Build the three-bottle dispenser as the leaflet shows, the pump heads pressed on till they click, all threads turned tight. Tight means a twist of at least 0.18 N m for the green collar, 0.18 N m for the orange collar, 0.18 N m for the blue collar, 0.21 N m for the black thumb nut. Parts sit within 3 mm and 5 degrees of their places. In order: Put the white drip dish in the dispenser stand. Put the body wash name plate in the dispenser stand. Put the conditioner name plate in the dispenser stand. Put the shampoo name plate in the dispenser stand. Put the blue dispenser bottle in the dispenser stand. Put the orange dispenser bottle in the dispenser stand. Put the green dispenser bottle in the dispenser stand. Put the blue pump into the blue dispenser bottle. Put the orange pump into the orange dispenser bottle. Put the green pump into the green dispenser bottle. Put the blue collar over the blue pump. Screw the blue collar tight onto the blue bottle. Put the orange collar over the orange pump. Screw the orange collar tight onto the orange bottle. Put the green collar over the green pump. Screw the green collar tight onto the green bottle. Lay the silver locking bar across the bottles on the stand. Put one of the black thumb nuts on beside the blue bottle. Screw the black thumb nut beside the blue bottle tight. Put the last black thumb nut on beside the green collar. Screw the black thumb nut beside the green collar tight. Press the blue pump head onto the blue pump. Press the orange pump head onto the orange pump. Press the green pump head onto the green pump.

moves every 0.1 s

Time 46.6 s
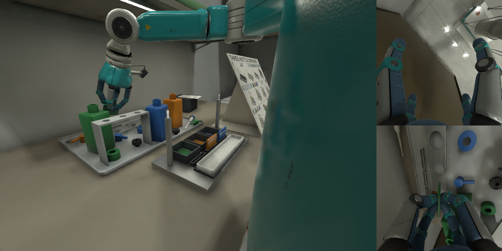C522 R445526358462591516514522404004t500491623i508500624m500509622r491500622e535473361 L393485174500600500548500587126t500573623i573500623m500427623r427500623e422451111 E440520

R544482478501500498500
R542480478500501496500e532479498
R542478480499501494500e529478496
R542479481498500492500e526478494
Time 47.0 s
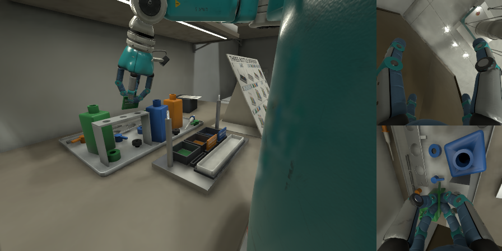C522 R464518350468593517515522404004t500491623i508500624m500509622r491500622e550465361 L393486174500600500548500587126t500573623i573500623m500427623r427500623e422451111 E440520

R540483482498500491500t500511494i482500488m501485491e523483494
R537486485498501491500
R530491489497501493500
R522494492498500495500
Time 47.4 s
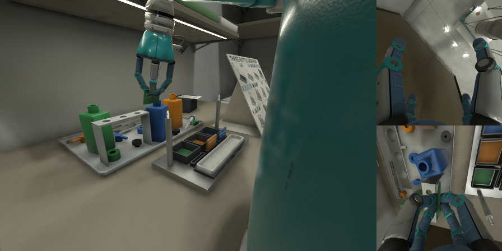C522 R479514345479597514516518403004t500491623i508500623m500509622r491500622e559458358 L393486174500600500548500587126t500573623i573500623m500427623r427500623e422451111 E440520

R512496495499500497500
hold
hold
hold
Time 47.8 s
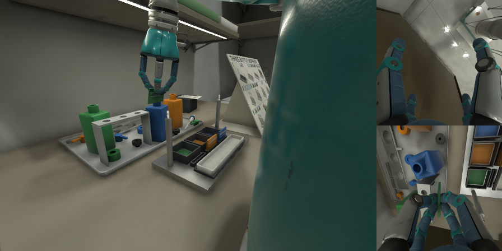C522 R481513344481597514516517403004t500491623i508500623m500509622r491500622e561458358 L393486174500600500548500587126t500573623i573500623m500427623r427500623e422451111 E440520

Ri482499489m501485491r513499492 B499500499
Ri482499489m501485492r513499492 B492500489
Ri482499489m501485492r513499492 B481500473
R505497499m501485491r513499492 B473501460
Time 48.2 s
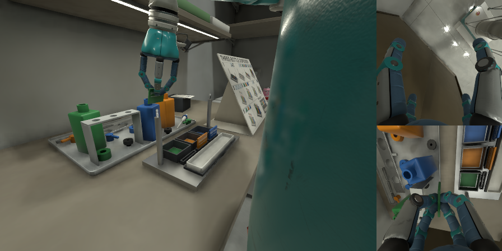C522 R481513344481597514516517403004t500491623i508500623m500509623r491500622e558458359 L393486174500600500548500587126t500573623i573500623m500427623r427500623e423451110 E440520

Rm501485491r513499492 L505497498 B472499457
Ri482499488m501485491r513499492 B480497466
Ri482499488m501485491r513499492 B490497477
R497501502i482499488m501485491r513499492
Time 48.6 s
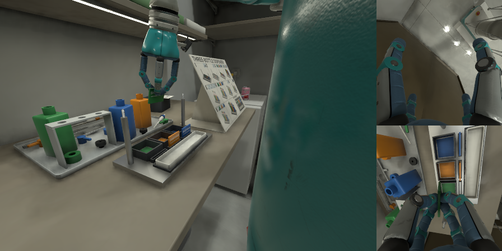C522 R481513344481597514516517403004t500491623i508500623m500508623r491500622e561457357 L393486174500600500548500587126t500573623i573500623m500427623r427500623e422451111 E440520

R498500499i482499488m501485491r513499492 L499500499
Ri482499488m501485491r513499492 L502498497
Ri482499488m502485491r513499492
Ri482499488m502485491r513499492
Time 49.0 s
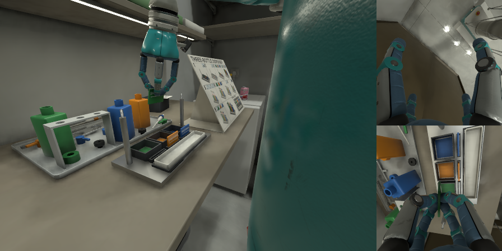C522 R481513344481597514516517403004t500491623i508500623m500508623r491500622e561458358 L393486174500600500548500588126t500573623i573500623m500427623r427500623e422451111 E440520

Ri482499488m502485491r513499492
Ri482499488m502485491r513499492
Ri482499488m502485491r513499492
R501498500i482499488m502485491r513499492
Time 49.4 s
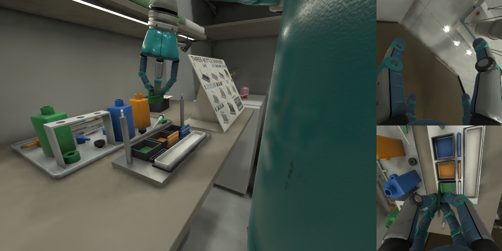C522 R481513344481597514516517403004t500491623i508500623m500508623r491500622e561458358 L393486174500600500548500587126t500573623i573500623m500427623r427500623e422451111 E440520

R500501498500500499500i482499488m502485491r513499492 B500500500
R500509492499499497500i482499489m502485491r513499493
R501518485498497495500i482499489m502485491r513499493
R501527479498495492500i482499489m502485491r513499493
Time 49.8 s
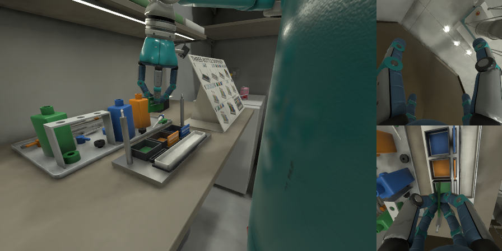C522 R481519340486598512520514403004t500491623i508500623m500508623r491500622e558460359 L393486174500600500548500587126t500573623i573500623m500427623r427500623e422451111 E440520

R501534475497495489500i482499488m502485491r513499492
R501537475497495488500i482499488m502485491r513499492
R500535479497495489500i482499488m502485491r513499492
R501529487498496493500i482499488m502485491r513499492
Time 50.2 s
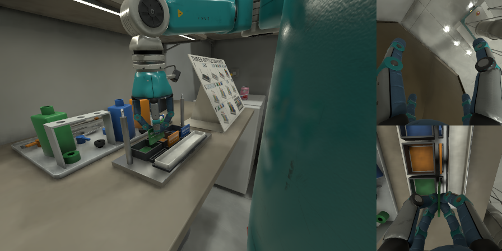C522 R482535330502600507529506405004t500491623i508500623m500508623r491500622e545469361 L393486174500600500548500587126t500573623i573500623m500427623r427500623e422451111 E440520

R501520494499498496500i482499488m502485491r513498492
R501509498i482498488m502485491r513498492
Ri482498489m502485491r513498493
Ri482498489m502485491r513498493
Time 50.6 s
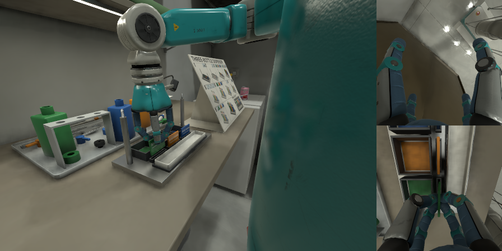C522 R482539329504600507530505405004t500491623i508500623m500508623r491500622e542473362 L393486174500600500548500587126t500573623i573500623m500427623r427500623e422451111 E440520

Ri482498489m502485491r513498493
R501499500i482498488m502485491r513498492
R501500500i482498488m502485491r513498492
R501501501i482498488m502485491r513498492
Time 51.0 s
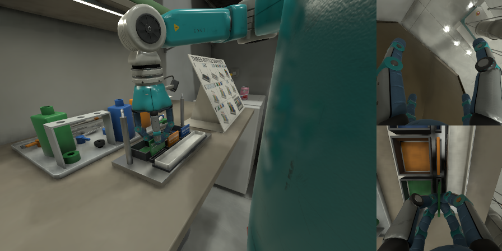C522 R482539329504600507530505405004t500491623i508500623m500508623r491500622e542473362 L393486174500600500548500587126t500573623i573500623m500427623r427500623e422451111 E440520

R501502501i482498488m502485491r513498492
R501502501i482498488m502485491r513498492
R501502501i482498488m502485491r513498492
R501502500i482498488m502485491r513498492
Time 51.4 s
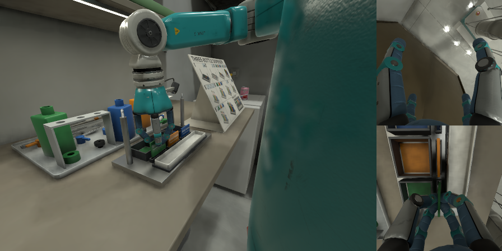C522 R482541330504600507530505405004t500491623i508500623m500508623r491500622e543473362 L393486174500600500548500587126t500573623i573500623m500427623r427500623e422451111 E440520

R500501500i482498488m502485491r513498492
R500501499i482498488m502485491r513498492
R500501499499499502500i482498489m502485491r512498493
R501501499498499503500i482498488m502485491r513498493
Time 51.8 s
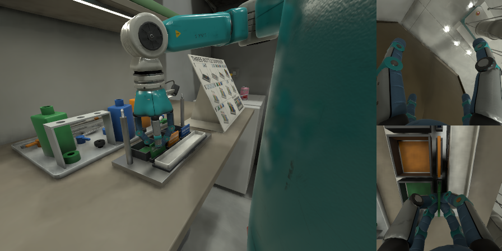C522 R482542329502600506531505405004t500492623i508500623m500508623r491500622e543474362 L393486174500600500548500587126t500573623i573500623m500427623r427500623e422451111 E440520

R501500500497499503500t501510495i482498488m502485491r513498493
R501501501497499503500i482498488m502485491r513498492
R501503501i482498488m502485491r513498492
R500499500500500500500t501510494i482498488m502485491r513498492
